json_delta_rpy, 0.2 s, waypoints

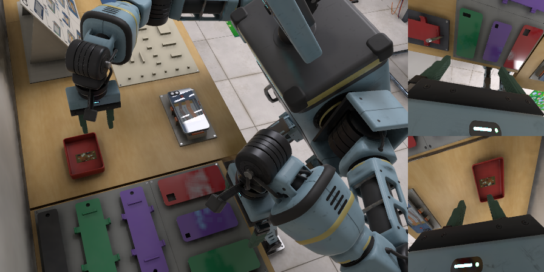R 613 -23 106, 3 0 -100, 100 -1 3, 50. L 392 327 152, 0 0 -100, 0 -100 0, 110. Base. Camera 654 612 867, -29 -55 -79, -93 35 9

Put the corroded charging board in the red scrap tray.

{"right": {"position": {"x": -40.4, "y": -13.3, "z": 20.0}, "rotation": {"roll": 0.1, "pitch": 1.0, "yaw": 0.0}}, "base": {"forward": 0.1, "left": 0.0, "turn_left": 0.0}}
